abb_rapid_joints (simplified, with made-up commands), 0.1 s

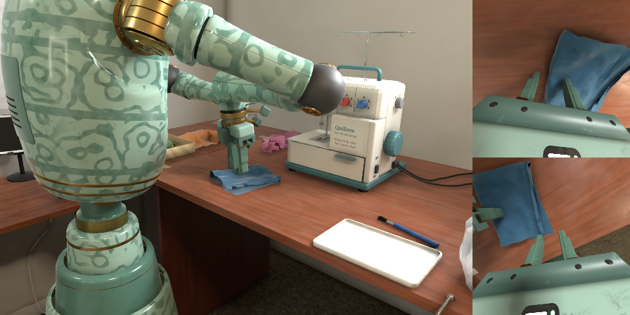R joints 71 40 -96 133 87 -109 136, 330 -135 83, 14 -2 -99, -11 -99 1, 30. L joints 66 11 -88 89 91 -103 -77, 414 1 22, -1 0 -100, -12 -99 0, 45. Torso joints 317. Base. Camera -243 -908 416, 56 77 -31, 81 -59 0
T_ROB_R: MoveAbsJ [71.4,39.5,-96.0,132.5,86.6,-108.7,136.0], v10, fine, tool0;
T_ROB_R: g_MoveTo 30.3;
T_ROB_L: MoveAbsJ [65.6,11.5,-88.0,88.8,91.0,-103.0,-76.5], v10, fine, tool0;
T_ROB_L: g_MoveTo 45.5;
Set_torso [316.6];
Set_base [0.0,0.0,0.0];

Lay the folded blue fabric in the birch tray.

T_ROB_L: MoveAbsJ [65.3,11.5,-88.1,88.7,90.5,-102.6,-76.7], v30, fine, tool0;
